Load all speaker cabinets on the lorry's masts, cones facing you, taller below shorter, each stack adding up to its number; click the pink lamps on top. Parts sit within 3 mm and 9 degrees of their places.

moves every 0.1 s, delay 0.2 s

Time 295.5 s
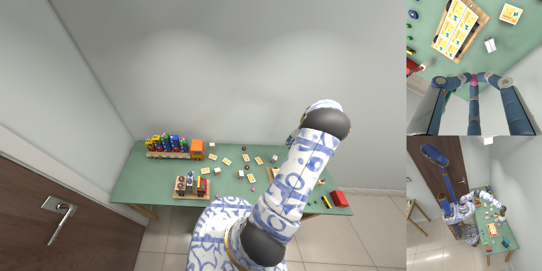C549 R626658362510599496496505600012t500486645i512507645m488507645e573560308

R430480506499505502500
R430491507500505502500
R431498507500505501500
R431500506499505501500
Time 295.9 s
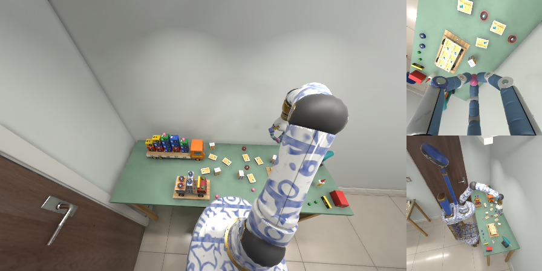C549 R597642365510599495504505600011t500486645i512507645m488507645e557548302

R431500506499505501500
R432500506500506501500
R431500506500506501500
R431500506500505501500
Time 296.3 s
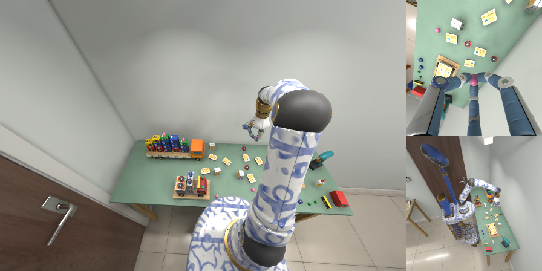C549 R568642368509599494511505599011t500486645i512507645m488507645e545545300

R432500507500505501500
R432500506500505501500
R432500506500505501500
R432500506500505501500
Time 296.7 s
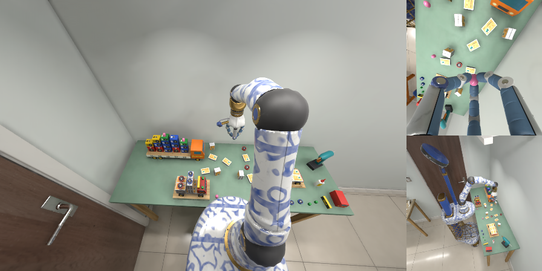C549 R539642371508599493519505598011t500486645i512507645m488507645e535545301

R432500506500505501500
R432500506500505500500
R432500506500505500500
R432500506500505501500
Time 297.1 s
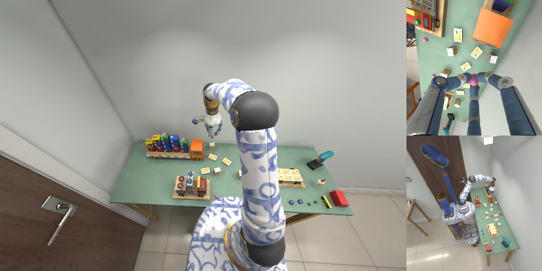C549 R510642373507599492527505596011t500486645i512507645m488507645e525549305

R433500506500505501500
R434500505500505501500m516491491
R439500505501504501500
R449500504501504501500
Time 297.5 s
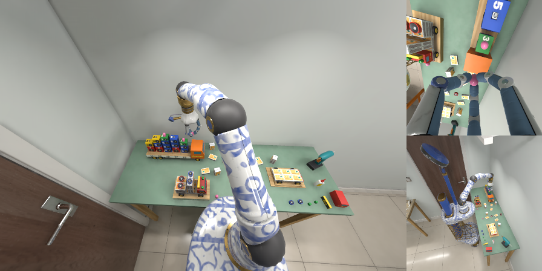C549 R484642376507599492533506594011t500486645i512507645m488507645e511559311

R466500503
R482500502
R494500501
hold
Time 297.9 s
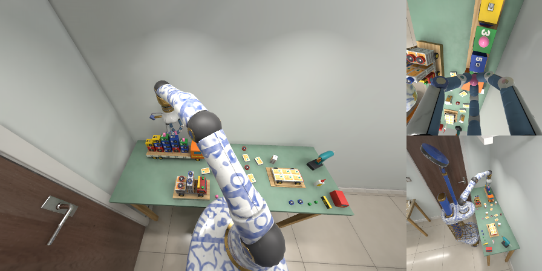C549 R459642378507599491539505592012t500486645i512507645m488507645e500571316

hold
hold
R501499500500501500500
hold
hold
